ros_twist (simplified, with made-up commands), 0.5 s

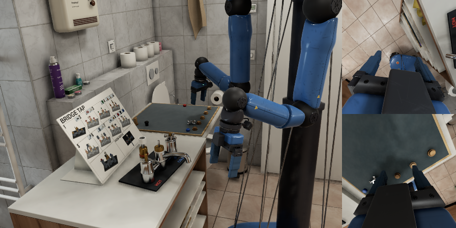R 104 -550 980, 6 -16 -99, -96 -29 -1, 72. L 461 212 1035, 20 0 -98, 0 -100 0, 94. Base. Camera 971 950 1564, -39 -85 -36, -90 44 -7

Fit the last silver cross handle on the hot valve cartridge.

right_twist: {linear: {x: 0.000, y: 0.000, z: 0.000}, angular: {x: 0.00, y: 0.00, z: 0.00}}
right_gripper: {position: 0.072}
left_twist: {linear: {x: 0.001, y: 0.001, z: 0.000}, angular: {x: 0.00, y: 0.00, z: 0.00}}
left_gripper: {position: 0.094}
cmd_vel: {linear: {x: 0.150, y: 0.139}, angular: {z: -0.003}}
